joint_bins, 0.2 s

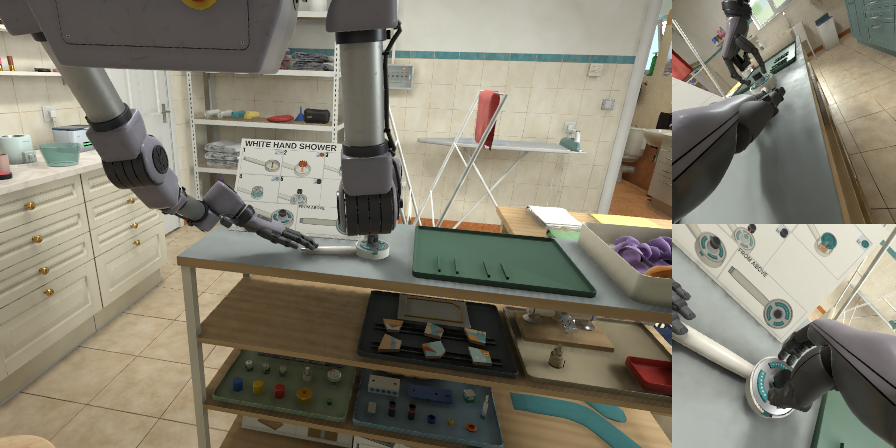R joints -2 6 95 7 -56 -3, 478 -300 60, 1 0 -100, 100 5 1, 44, tips 15 17 124, 23 76 125, 5 77 126, -11 40 66, -27 37 60. L joints 19 -9 39 -133 63 77, 436 -58 -9, -5 -22 -98, -12 97 -21, 30, tips 55 -104 74, 30 -143 97, 5 -153 102, -20 -144 98, -44 -120 89. Torso joints 647. Base. Camera -590 -206 459, 94 0 -33, 1 -100 3

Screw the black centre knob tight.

128 129 127 129 128 124 106 128 129 128 128 127 128 128 127 127 128 128 128 128 129 128 128 128 128 128 128 128 38 128 128 128 128 128 128 128 128 128 128 128 128 128 128 128 128 128 128 128
